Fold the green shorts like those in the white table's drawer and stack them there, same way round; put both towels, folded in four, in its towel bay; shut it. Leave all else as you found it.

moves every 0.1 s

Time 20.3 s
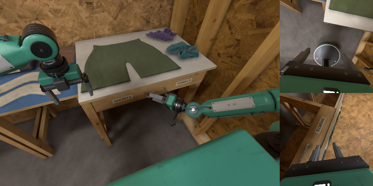C549 R516628359421521557462410480044e640571311 L438592326499600500594500535110e361549275 E480549

R524519522477526511500
R525521518480524509500
R525522514482522507500
R523521510484520506500e496502505
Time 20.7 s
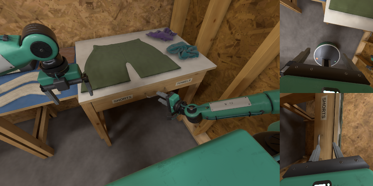C549 R527638367441532574474406521044e639573312 L438591326499600500594500535110e361549275 E480549

R520519506487517504500e496502505
R517515504490514503500e497503503
R514512501493511502500e496502504
R509507500496507501500e498502502
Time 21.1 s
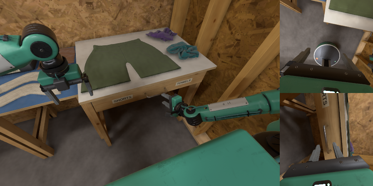C549 R534645369454541579484409538044e638574313 L438592326499600500594500535110e361549275 E480549

R504502500498503500500e499501501
R501500499499501500500
hold
R499499499
hold
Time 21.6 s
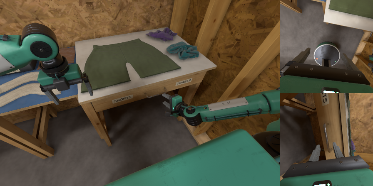C549 R535645369455542579485409540044e638574313 L438591326500600500594500535110e361549275 E480549

R498500502
R493504511
R489508518
R487509520500500499500
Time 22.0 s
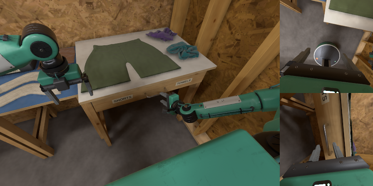C549 R531648375455542579485409540044e635576316 L438591326499600500594500535110e361549275 E480549

R488508520
R488508520
R490508517
R493505511
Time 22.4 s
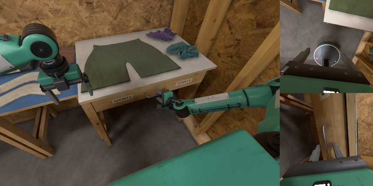C549 R527652383456542579485409539044e629580322 L438591326499600500594500535110e362549275 E480549

R496503507e492501508
R496502505
R496501504
R498501502
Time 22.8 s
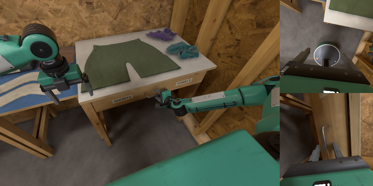C549 R525653386456542579485409540044e627581324 L438592326500600500594500535110e362549275 E480549

hold
hold
R500498499500500500460
R500498499500500500460
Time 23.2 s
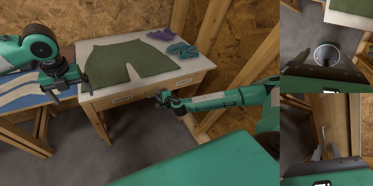C549 R525653386456542579485409540025e627581324 L438592326500600500594500535110e362549275 E480549

R500499499500500500465
hold
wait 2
R501499496
R502499492
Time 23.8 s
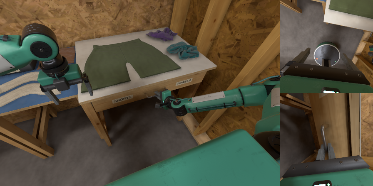C549 R525653386456542579485409540012e627581324 L438592326500600500594500535110e362549275 E480549

R503499489
R505499484
R508498476
R510498470
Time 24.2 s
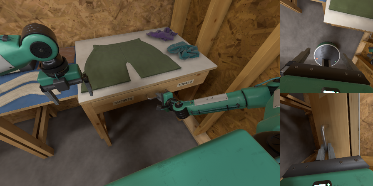C549 R527653381456542579485409539012e629581322 L438592325500600500594500535110e362549274 E480549

R511498468
R511498468
R511498468
R511498468
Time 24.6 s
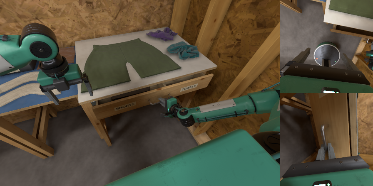C549 R531653370456541579486409539012e633580317 L438592325500600500594500535110e362549274 E480549

R511498469
R511498469e508494492
R511498469
R511498469
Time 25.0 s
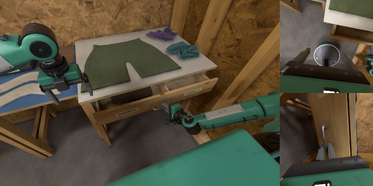C549 R535653361456541580485409539012e636579314 L438591325500600500594500535110e362548274 E480549

R511498468
R511498468
R511497468
R511497468
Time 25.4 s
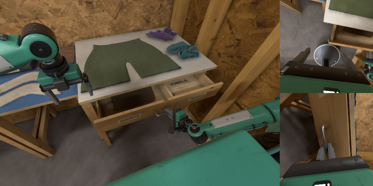C549 R539653350456542579485409539012e639578309 L438591325500600500594500535110e362548274 E480549

R511497469
R511497469
R511497469
R511497468
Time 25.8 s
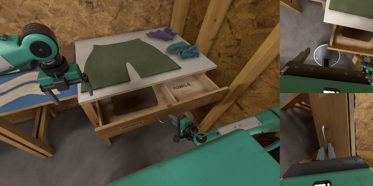C549 R542653341456542579485409539012e642577306 L438591325500600500594500535110e362548274 E480549

R511497468
R511497469
R509497474
R507497479
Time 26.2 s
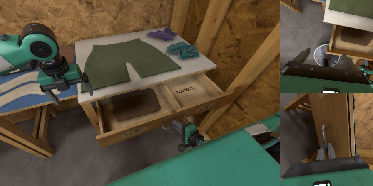C549 R545654332456542579485409539012e644576303 L438591325500600500594500535110e362549274 E480549

R506497481
R506497481
R505496485
hold
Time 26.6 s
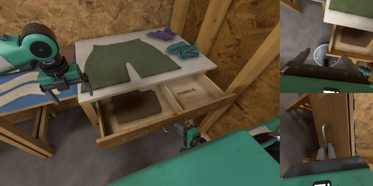C549 R547654329456542579485409540012e644576302 L438591325500600500594500535110e362549274 E480549

hold
R504496487
R506496483
R506496480
R506496480e501497499
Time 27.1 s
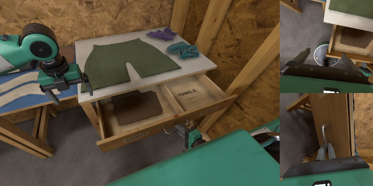C549 R548654326456542579485409539012e645576301 L438591325500600500594500535110e362549274 E480549

R506496480
R506496482
R504496485
R503496489
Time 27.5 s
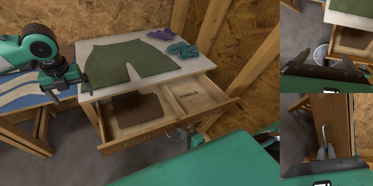C549 R549654322456542579485409539012e645576301 L438591325500600500594500535110e362549274 E480549

hold
hold
R504496487
R506496482
R506496480
